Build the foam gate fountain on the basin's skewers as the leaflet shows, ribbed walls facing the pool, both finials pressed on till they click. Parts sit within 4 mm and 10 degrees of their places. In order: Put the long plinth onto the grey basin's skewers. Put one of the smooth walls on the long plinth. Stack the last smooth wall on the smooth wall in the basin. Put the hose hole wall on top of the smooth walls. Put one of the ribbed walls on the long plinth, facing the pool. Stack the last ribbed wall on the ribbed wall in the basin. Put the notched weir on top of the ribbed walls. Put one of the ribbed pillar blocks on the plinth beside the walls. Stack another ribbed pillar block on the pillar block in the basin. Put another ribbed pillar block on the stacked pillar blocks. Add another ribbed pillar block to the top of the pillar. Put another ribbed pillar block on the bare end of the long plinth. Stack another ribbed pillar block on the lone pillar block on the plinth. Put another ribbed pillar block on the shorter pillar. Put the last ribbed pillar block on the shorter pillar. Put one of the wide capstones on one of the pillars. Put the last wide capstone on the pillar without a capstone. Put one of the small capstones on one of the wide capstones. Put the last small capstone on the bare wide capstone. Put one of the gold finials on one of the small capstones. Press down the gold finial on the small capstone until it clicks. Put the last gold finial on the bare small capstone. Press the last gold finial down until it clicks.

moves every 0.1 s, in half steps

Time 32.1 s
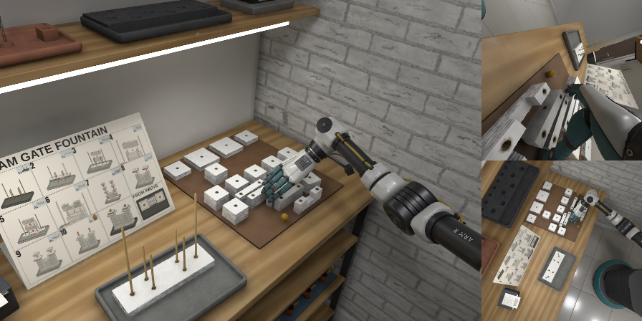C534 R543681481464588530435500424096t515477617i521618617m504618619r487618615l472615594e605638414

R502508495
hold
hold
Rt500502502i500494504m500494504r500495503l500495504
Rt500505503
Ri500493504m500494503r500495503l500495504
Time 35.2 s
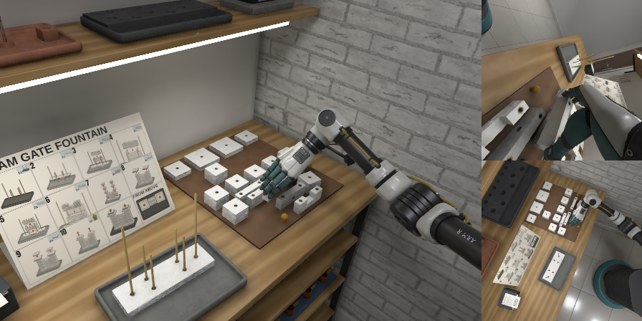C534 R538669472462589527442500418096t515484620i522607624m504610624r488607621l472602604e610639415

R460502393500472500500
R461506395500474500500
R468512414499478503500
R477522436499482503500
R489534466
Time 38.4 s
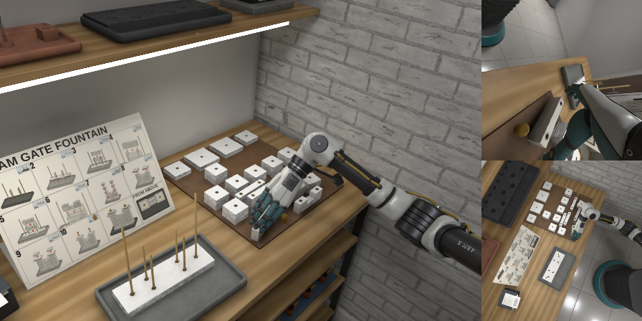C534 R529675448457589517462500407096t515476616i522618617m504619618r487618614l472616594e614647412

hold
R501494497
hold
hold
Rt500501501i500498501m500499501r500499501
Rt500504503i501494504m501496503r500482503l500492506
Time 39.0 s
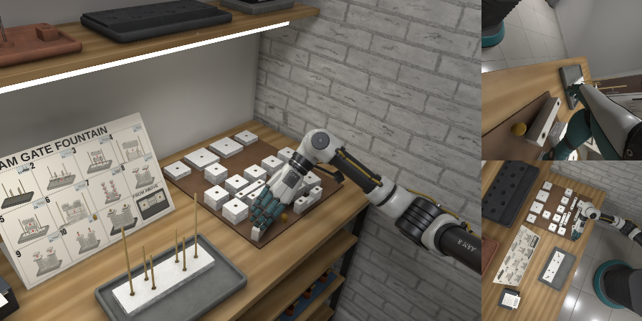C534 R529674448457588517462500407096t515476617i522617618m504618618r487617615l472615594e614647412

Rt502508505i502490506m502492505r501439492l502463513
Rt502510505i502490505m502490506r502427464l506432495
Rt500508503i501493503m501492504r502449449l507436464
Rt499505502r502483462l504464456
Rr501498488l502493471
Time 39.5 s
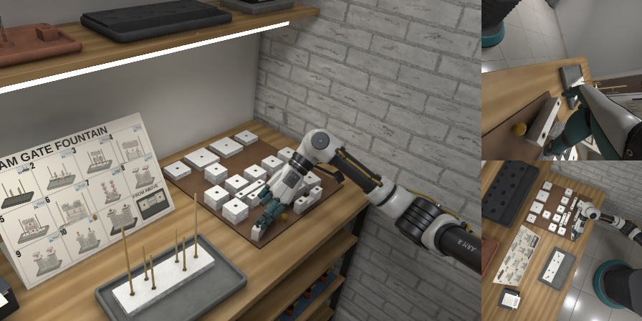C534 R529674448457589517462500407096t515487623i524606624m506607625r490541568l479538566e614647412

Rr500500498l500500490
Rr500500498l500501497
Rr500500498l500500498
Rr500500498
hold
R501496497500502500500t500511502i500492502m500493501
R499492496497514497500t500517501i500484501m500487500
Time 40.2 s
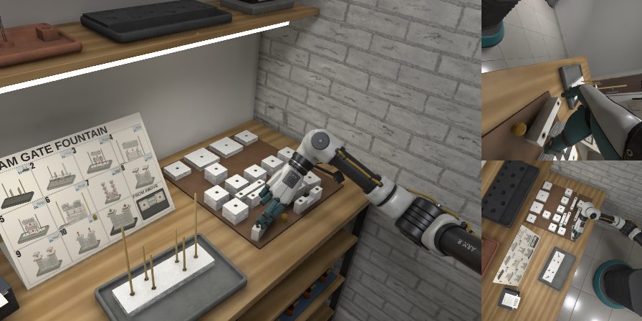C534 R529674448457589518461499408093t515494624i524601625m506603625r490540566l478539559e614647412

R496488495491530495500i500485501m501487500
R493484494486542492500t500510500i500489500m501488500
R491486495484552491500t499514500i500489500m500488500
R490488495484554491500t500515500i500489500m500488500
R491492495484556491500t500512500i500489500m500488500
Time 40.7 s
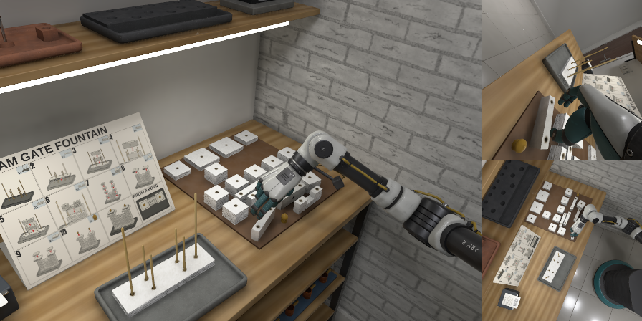C534 R527672447473594521427494432049t515517624i524580626m506582625r490540566l478539559e619647412

R491496493484556491500t500508500i500490500m500488500
R493498492483556494500t500502500i500495500m500495500
R493498492483556494500t500502500i500496500m500495500
R496498495484556493500t500502500i500497500m500499500r500500499
R495498493484556493500t500501500i500499500m500498500r501500500
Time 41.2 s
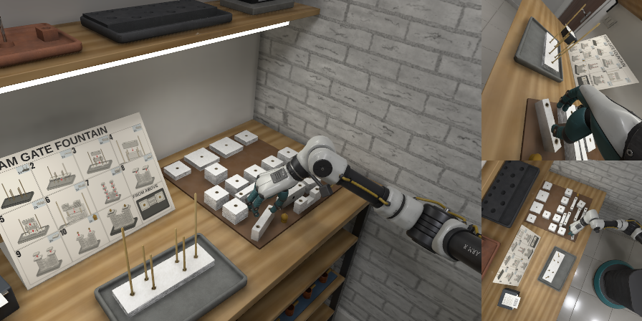C534 R526672446489598516403493477034t515522625i523571626m506572625r490540566l478539559e621650411

R495500493485556495500m500499500r501500500
R495500493483556496500r500500501
R498500494483556496500r499500500
R498500494485556495500
R500500494488552496500
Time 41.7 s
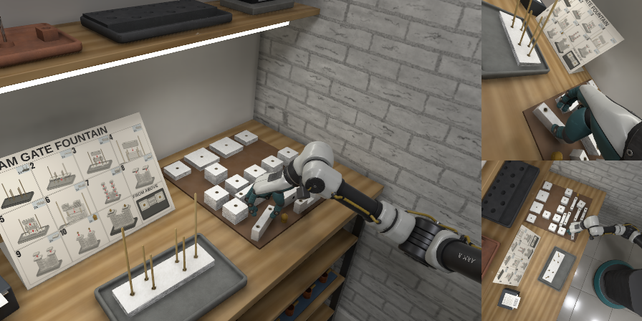C534 R525673445499600505404497527034t515522625i524571626m506572625r490540566l478539559e617657407

R500498494490544497500
R500498496493532498500
R500496496496518500500
hold
hold
hold
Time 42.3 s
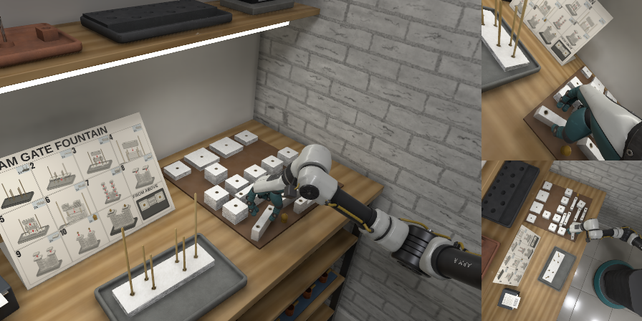C534 R525673444500600500411500545034t515522625i524571626m506572625r490540566l478539559e613661404

R499510498
R499522498
R499528498
R499526498
R501522497500500500500
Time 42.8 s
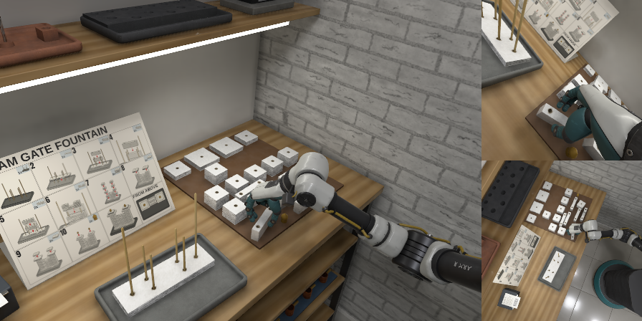C534 R525679444500600500411500545034t515522625i524571626m506572625r490540566l478539559e613663402

R501516497
R501506497
R501500497
hold
Rt500506500i500493500m500494500
Rt500512500i500487500m500488500
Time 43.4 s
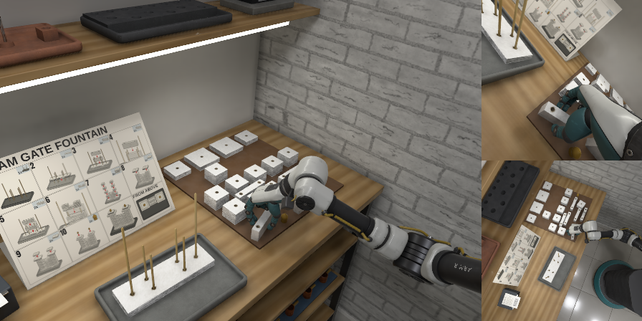C534 R525682444500600500411500545032t515523625i524570626m506570625r490540566l478539559e614664401

Rt500512500m500488500
Rt500505499i500497499m500498499
Rt501512496i499496498m500497498r500500497l501501498
Rt502520493i498492497m499494496
Rt502519493i498490496m499492496r500500497l501501497
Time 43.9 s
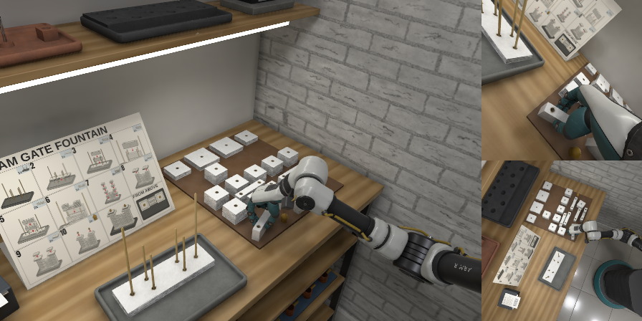C534 R525682444500600500411500545017t515531624i524563626m506564625r490540564l479540558e614664401

Rt502519494i499488496m499490496r500500497
R501494497i499488496r500500497l500500498
R501484497r500500497l500500498
R501472497i498489497r500500497l500500498
R501456497
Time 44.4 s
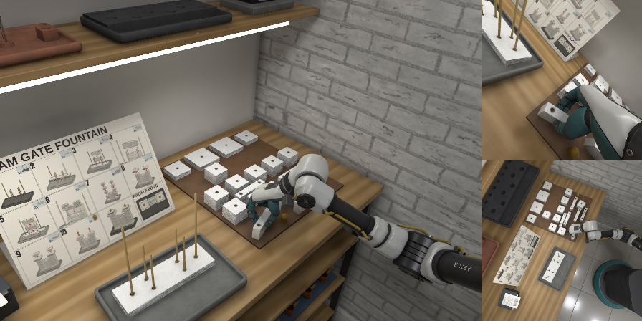C534 R525680444500600500411500545016t515531624i524562625m506563625r490540560l479540554e613663402

R501446497r500501497l500501498
R501442497
R501450497
R502466499r500501499l500501498
hold
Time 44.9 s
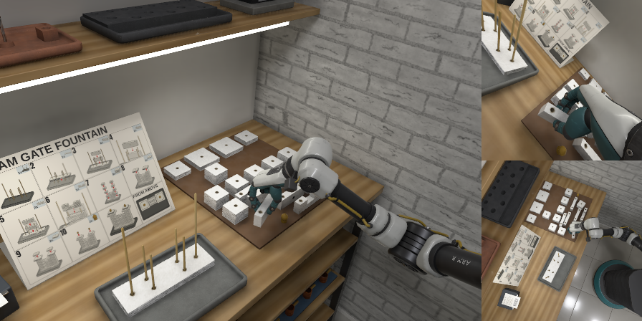C534 R525669444500600500411500545016t515531624i524562626m506563625r490541557l478541552e611659405

R501494497
Rr500501499
R494494496
R470486490498504501500
R439476481496508500500
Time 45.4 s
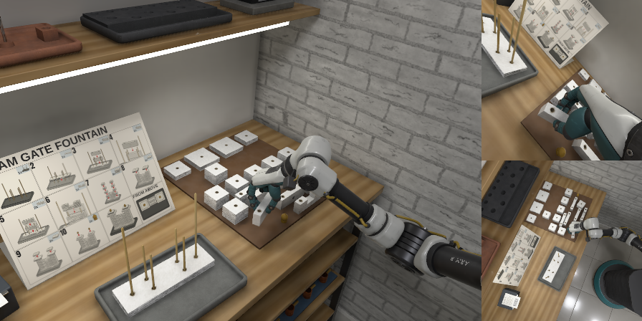C534 R523667444500600499411500546016t515531624i524562626m506563625r490542556l478542550e606660403

R407466472496512500500
R391460468497514499500
R387456465497514497500
R387456465497514497500
R387454463497516497500
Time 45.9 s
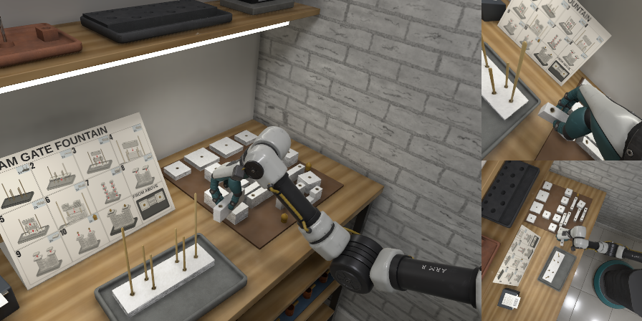C534 R496659436501600494417504556016t515531624i524562626m506563625r490542556l478542550e569654386

R388456460499516496500
R392454454501516497500
R397456446502516499500
R411458425504516500500
R429462406507516502500
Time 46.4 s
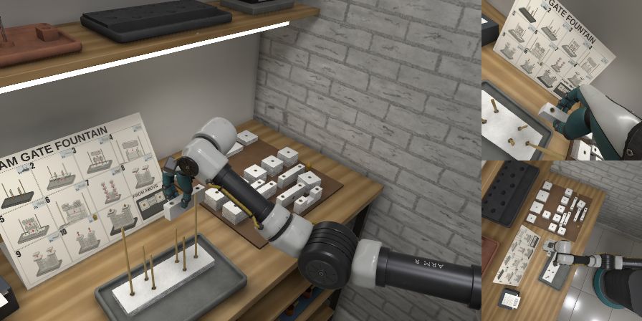C534 R470648423503600493426507567016t515531624i524562626m506563625r490542556l478542550e548631370

R448472394508516503500
R464482396509516505500
R477492414506512504500
R486498441505508502500
R495500470503504501500
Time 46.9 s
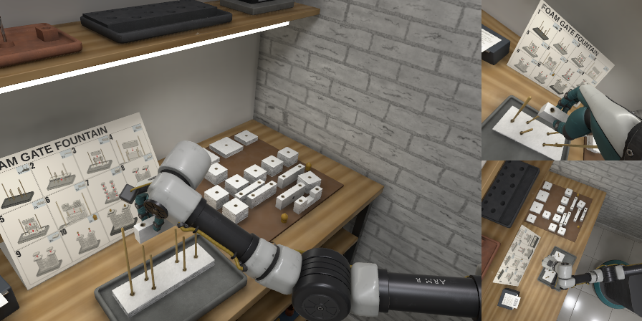C534 R461645400499600499434500575016t515531624i524562626m506563625r490542556l478542550e543632354

hold
hold
hold
R501500497
R501508497
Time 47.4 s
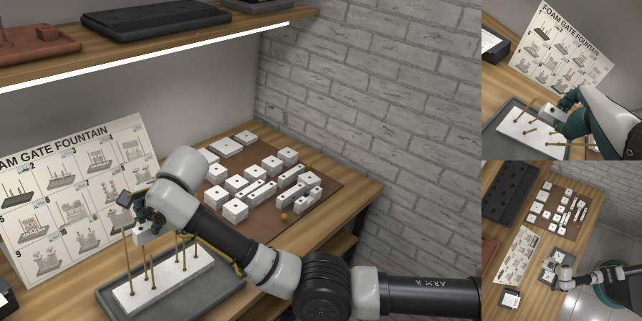C534 R460646399499600499435500576016t515531624i524562626m506563625r490542556l478542550e543633353

R501516497
R501518497
R502518499
R501518497
R503528497
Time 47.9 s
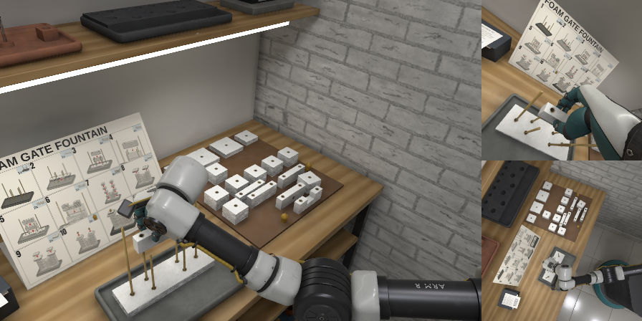C534 R460651399499600499435500576016t515531624i524562626m506563625r490542556l478542550e543636352

R503542497
R501556497
R501564497
R501566497
R501566497
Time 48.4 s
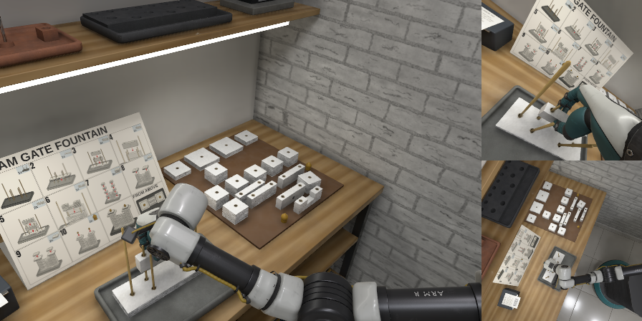C534 R460667399499600499435500576016t515531624i524562626m506563625r490542556l478542550e546644352

R503558497
R503546497
R502528499
hold
R501498497
hold
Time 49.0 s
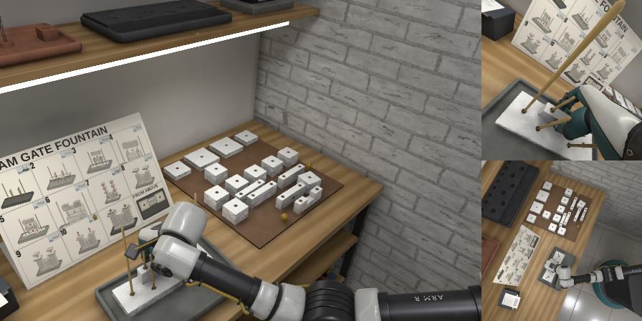C534 R460676399499600499435500576016t515531624i524562626m506563625r490542556l478542550e548649351

hold
Rt501510497i499495498m500496498
Rt501500500i500499500m500499500
Rt500498500i500502500m500502500
Rt500496500i500504500m500504500
Rt500495500i500507500m500507500r500499502l500499501
Rr500497503l501498505
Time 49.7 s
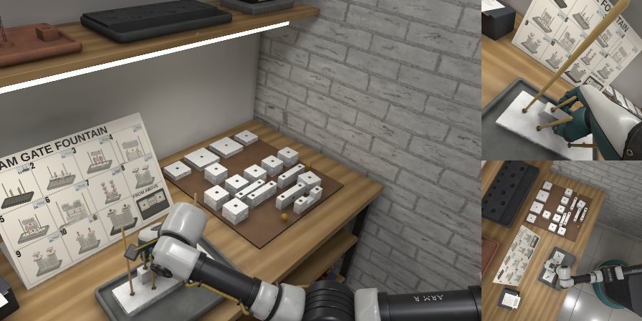C534 R460677399499600499435500576025t515526624i524567626m506567625r490542556l478542551e548649351

Ri500503500m500502501r500499506l500499504
Rr500499504l501498504
R502486499m500499500r500500503l501499504
R502468499r500500502l501499504
R501448497r500500502
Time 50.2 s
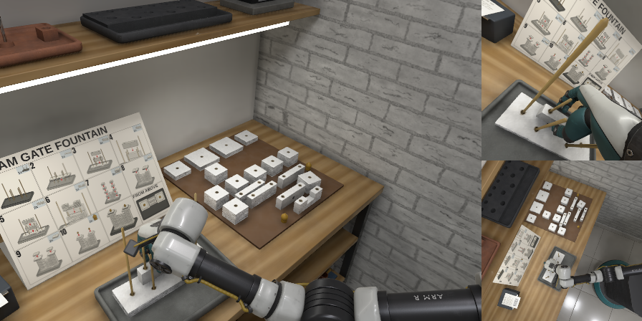C534 R460674399499600499435500576030t515524624i524570626m506569625r490540563l479539558e548648351

R503440497r500500502
R503432503t500498500i500502500m500502500r500500502l500500501
R507424519497500499500r500500502
R512418542496500495500m500502500
R521422569493500492500
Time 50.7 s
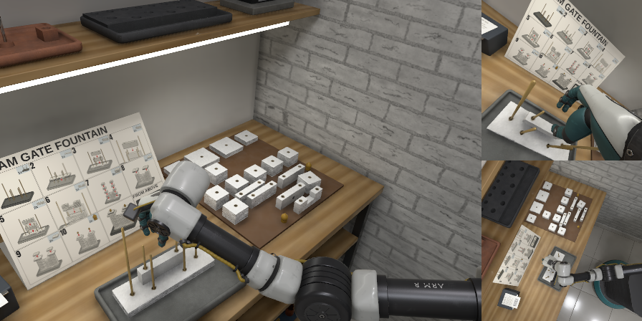C534 R462655405501600497435503576034t515522624i524571626m506571625r490540566l479539559e545638355

R532440588493498492500
R546462600491498493500
R555486601491498493500
R562500598493498492500
R569514593495498493500
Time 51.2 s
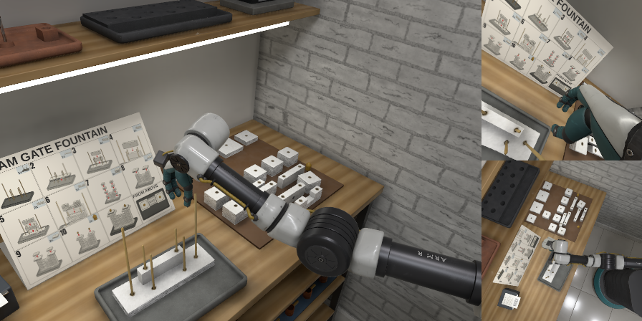C534 R474650431508599489434514574034t515522624i524571626m506571625r490540566l479539559e547624372

R572518590495498493500
R576520589496498495500
R577520586497498497500
R580524584497498497500
R581522580497496499500
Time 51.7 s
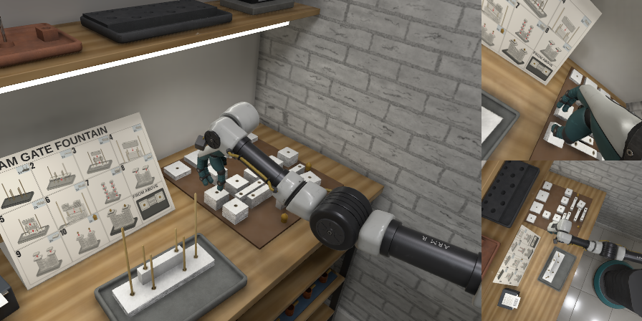C534 R492657455513598485433519572034t515522624i524571626m506571625r490540566l479539559e556623387

R584520577
R588522575503498501500
R587522573503498503500
R591524572503498503500
R594524570506498504500
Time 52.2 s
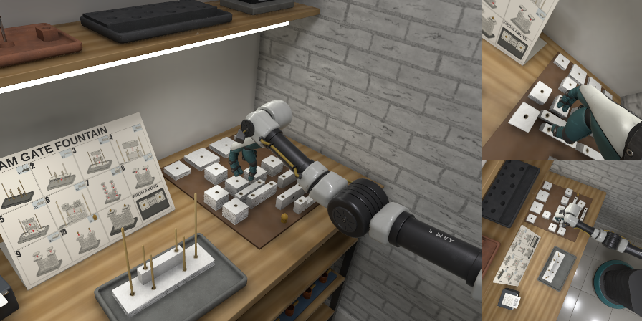C534 R514664476511599487431517570034t515522624i524571626m506571625r490540566l479539559e568626399

R595522568507498506500
R594522564507498508500
R595520562510498509500
R597524561510500509500
R596522559510500509500
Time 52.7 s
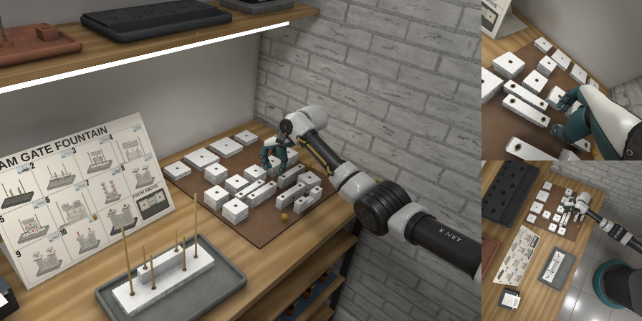C534 R537671494504600495429507570034t515522624i524572626m506571625r490540566l479539559e586634409

R586518550510500509500
R568512538509500507500
R542506520506500504500
R520500507
hold
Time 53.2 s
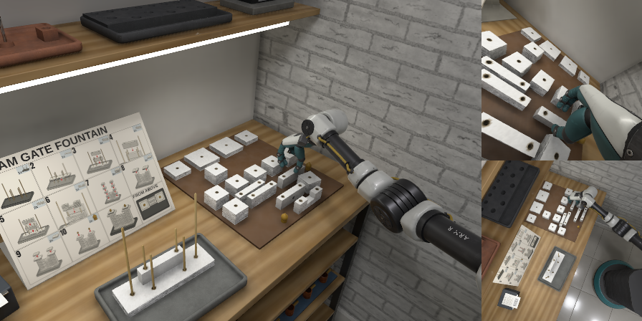C534 R549674503500600499429500570034t515522624i524572626m506571625r490540566l479539559e597635413

R502496493
hold
hold
hold
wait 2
R503496492
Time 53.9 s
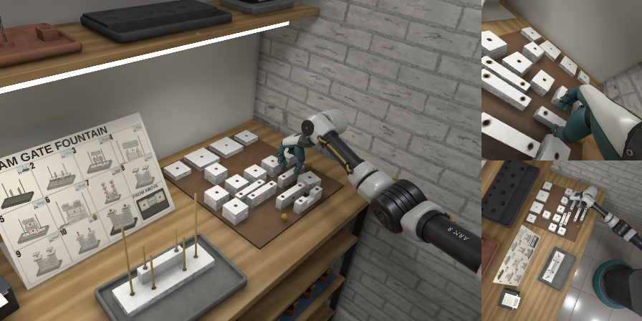C534 R549674502500600500429500570034t515522624i524572626m506571625r490540566l479539559e597635413

R503496490
hold
hold
hold
R502508495
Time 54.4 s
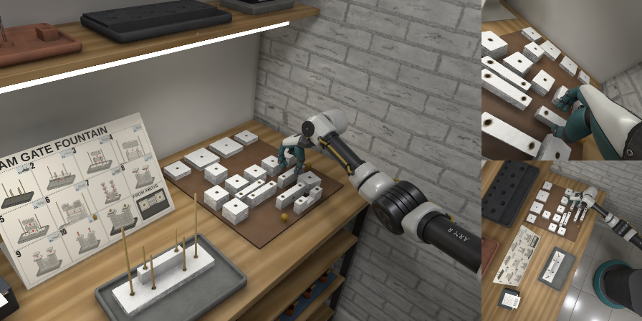C534 R549674502500600500429500570034t515522624i524572626m506571625r490540566l479539559e598636413

R503520497
R502526495
R502524495
R502520495
R502514495
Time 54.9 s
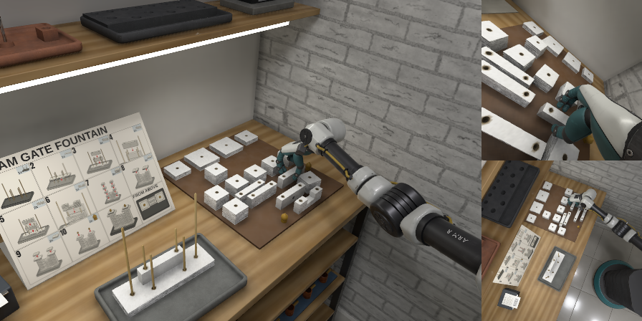C534 R549681502500600499429501570034t515522624i524572626m506571625r490540566l479539559e597638412

R502506495
hold
hold
R503496492t500507500i500493500m500494500
Rt500513500i500487500m500488500
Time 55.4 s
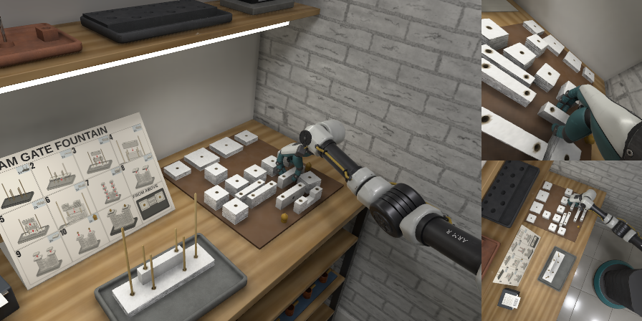C534 R549682502500600499429501570027t515526625i524568626m506568625r490540566l479539559e597638412

Rm500488500
Rt500506499i499497499m500498499
Rt501512495i499496497m500497497r500501498l500501498
Rt502520493i498493497m500494496r500500497l501500497
Ri499491497m500492496l501500497
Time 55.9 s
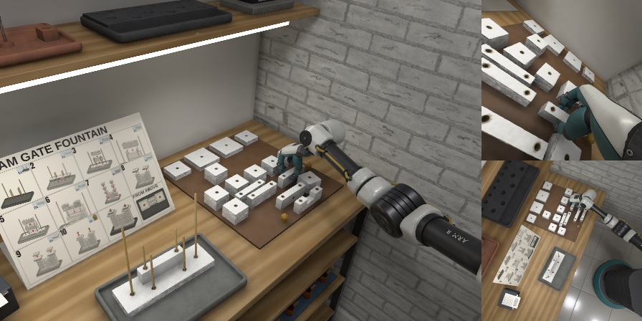C534 R549682502500600499429501570017t515532624i523564625m506564625r490540563l479539557e597638412

Ri499489497m499491496r500500497l501500497
R502492493r500500497
R502482493l500500498
R504472494t502518494i498490497m500491497r499500497l500500498
R504456494
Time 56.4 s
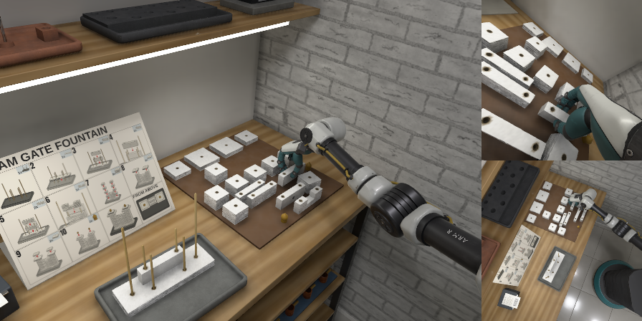C534 R549679502500600500429501570016t515532624i524563625m506563625r490540559l479539554e597638412

R504446494r500501497l500501498
R502442495
R502448495
R502464495r499501499l500501499
hold
